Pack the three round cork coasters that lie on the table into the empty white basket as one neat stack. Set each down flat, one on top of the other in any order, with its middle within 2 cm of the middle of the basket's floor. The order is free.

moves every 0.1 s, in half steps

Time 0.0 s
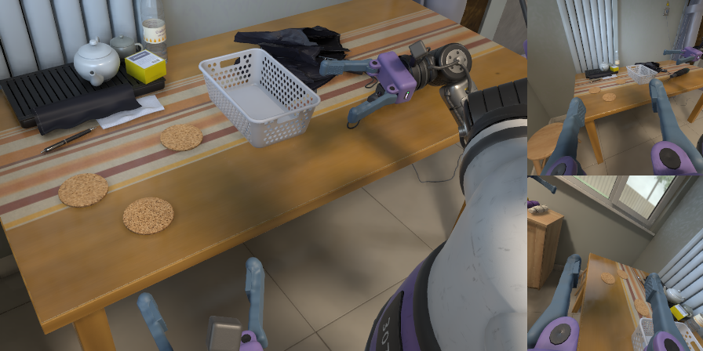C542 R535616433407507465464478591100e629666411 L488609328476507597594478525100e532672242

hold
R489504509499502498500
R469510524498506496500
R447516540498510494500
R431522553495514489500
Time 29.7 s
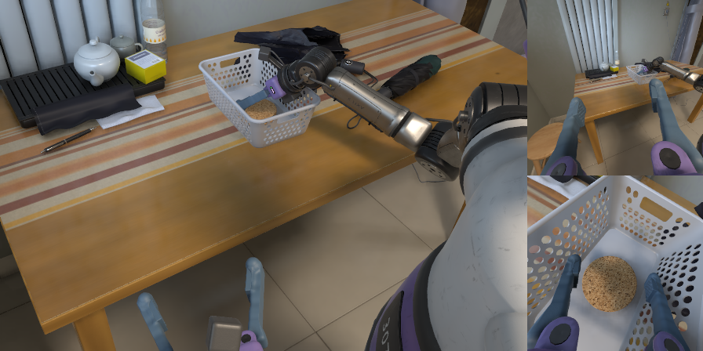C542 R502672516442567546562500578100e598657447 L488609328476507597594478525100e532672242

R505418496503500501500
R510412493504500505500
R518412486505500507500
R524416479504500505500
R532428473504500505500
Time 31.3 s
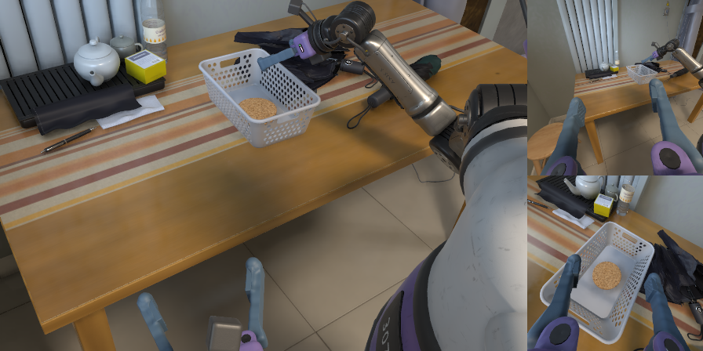C542 R513640507438560550563500578100e605653448 L488609328476507597594478525100e532672242

done
